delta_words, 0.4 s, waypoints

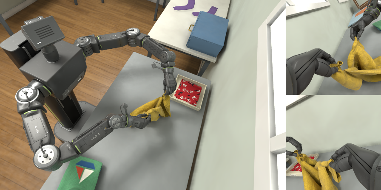R 105 801 382, 50 52 69, 83 -6 -56, 0, tips 13 38 102, 18 48 106, 3 47 104, -10 43 102, -24 44 92. L 210 774 521, -4 97 -25, -30 23 93, 1, tips 14 -37 103, 18 -52 105, 4 -49 105, -10 -46 102, -23 -48 92. Base. Camera 1797, 8 84 54, 99 -10 0

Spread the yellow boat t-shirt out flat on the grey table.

R left 22 up 37 near 44 tipnear 5 ccw 3 tipright 1t501510496i499491497m500499499r500500500l500500500 L left 5 up 31 away 4 tipnear 3 ccw 3 tipleft 4 close 1t501490495i500505499m500504499r500500500l500500500 B500500500
